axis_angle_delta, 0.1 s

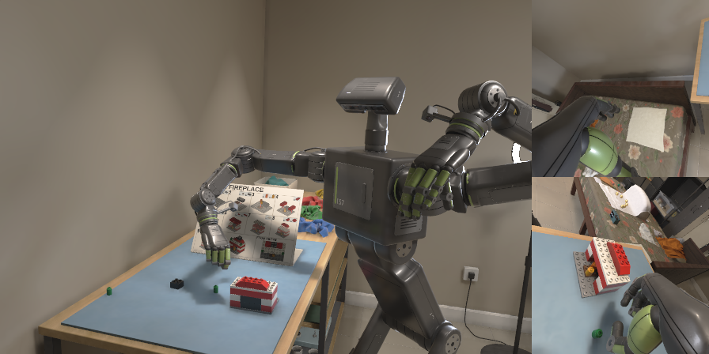R 406 -237 895, -1 0 -100, -1 100 0, 13, tips 17 26 106, 17 66 107, 7 43 74, -10 40 66, -21 39 59. L 276 402 1228, 0 0 -100, -100 0 0, 96, tips 15 12 123, 21 -106 124, 4 -106 125, -13 -107 122, -28 -104 102. Base. Camera 909 902 1410, -49 -85 -18, -87 50 3

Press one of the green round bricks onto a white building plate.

right position: 0.7 -1.4 -2.9; rotation: 0.00 0.00 1.00 8.7; gripper: 1.3; thumb: 0.0 0.1 0.0; index: 0.0 0.1 0.0; middle: 0.0 0.0 0.0; ring: 0.0 0.0 0.0; little: 0.0 0.0 0.0
left position: 0.0 0.0 0.0; rotation: -0.54 0.84 0.07 0.1
base: 0.0 0.0 0.0
